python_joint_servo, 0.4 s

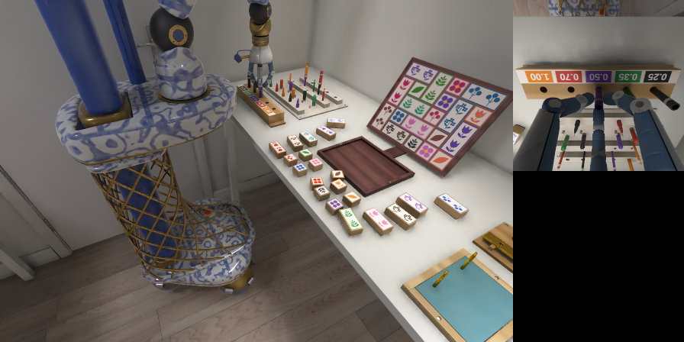R joints -6 25 14 134 -15 22 -29, 368 103 892, 0 0 -100, 48 88 0, 16, tips 0 -16 145, 13 7 145, -14 8 145. Torso joints 578. Base. Camera -57 -796 1312, 31 69 -65, 91 -42 -2
arm.servo_j([-0.101, 0.430, 0.244, 2.344, -0.262, 0.388, -0.501])
arm.gripper.move(0.016)
arm.move_thumb(0.000, -0.016, 0.145)
arm.move_index(0.013, 0.007, 0.145)
arm.move_middle(-0.014, 0.008, 0.145)
torso.move(0.578)
base.move(0.000, 0.000, 0.000)

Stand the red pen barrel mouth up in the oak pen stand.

arm.servo_j([-0.040, 0.412, 0.285, 2.224, -0.220, 0.528, -0.574])
arm.gripper.move(0.027)
arm.move_thumb(0.000, -0.021, 0.147)
arm.move_index(0.019, 0.011, 0.146)
arm.move_middle(-0.019, 0.011, 0.146)
